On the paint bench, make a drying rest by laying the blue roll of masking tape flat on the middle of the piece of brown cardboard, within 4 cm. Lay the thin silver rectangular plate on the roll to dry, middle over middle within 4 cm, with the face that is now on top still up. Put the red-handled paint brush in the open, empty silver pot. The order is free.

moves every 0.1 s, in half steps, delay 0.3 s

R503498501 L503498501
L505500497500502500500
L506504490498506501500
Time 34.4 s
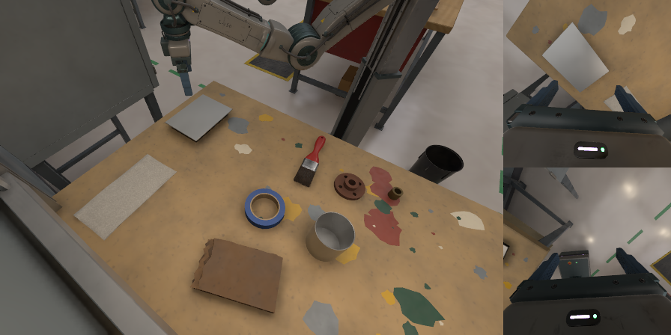C554 R437595520500600500484500599110e520574534 L456595402500600500516500401110e540574415

L510512476496514502500
L516524462495522503460
L523534447492532502460
L529542432491538500460
L533544426489544501500
L534546423489546501463
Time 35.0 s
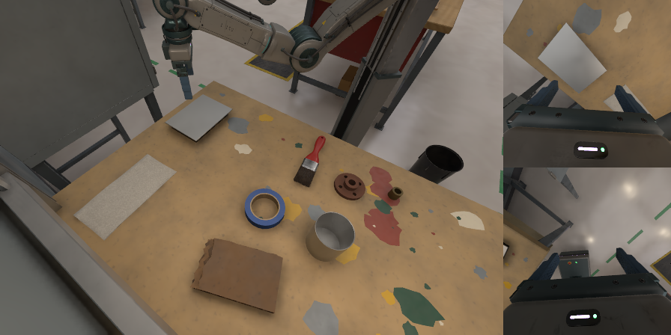C554 R437595520500600500484500599110e520574534 L458598397499600498507498400110e542577412

L534544425487546500500
R503496501 L537542426486546499500
L538540427486546499500
L539536429486546499500
L539532429485546497500
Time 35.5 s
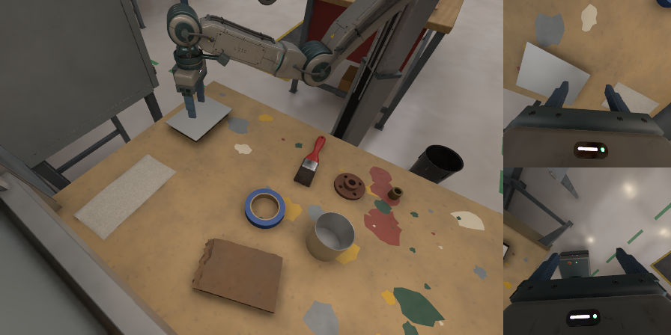C554 R437595520500600500484500599110e520574534 L464608382497600491475490404070e551583404

L541530433486544494500
L541528433486544494500
L542526434485544492500
L540524435485544492500
L541522437484544491500
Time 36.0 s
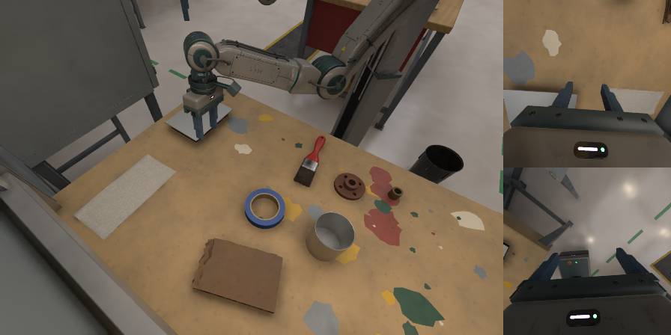C554 R437595520500600500484500599110e520574534 L472616367495598482445482419054e561588396

L540520440484544491500
L541516442484544491500
L541516442484544491500
L542514443484544488500
L540512444483544486500
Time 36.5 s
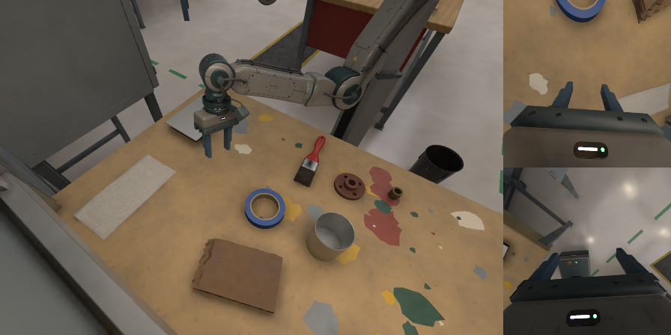C554 R437595520500600500484500599110e520574534 L480621353493596473421478443054e570591389

L540508447483542486500
L541508449483542486500
L541506449483542486500
L540504451483542484500
L538502452483542484500
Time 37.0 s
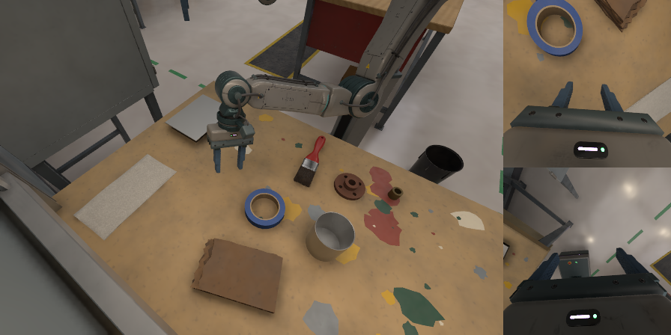C554 R437595520500600500484500599110e520574534 L488625341492593464405482474054e580593382

L537500455484540483500
L535500456484540483500
L530498463485534485500
L525498471489528488500
L517498482491518491500
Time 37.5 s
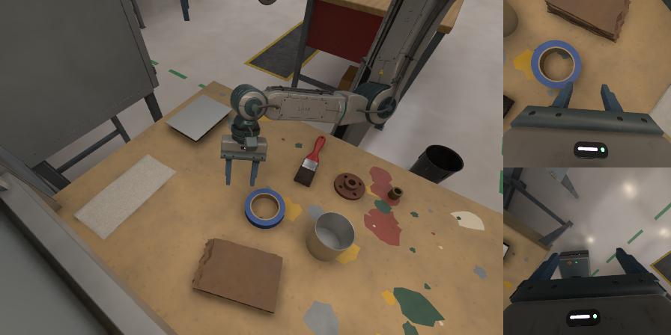C554 R437595520500600500484500599110e520574534 L496626330490589456400492506054e589593376

L510496490495510496500
hold
hold
L502496504
hold
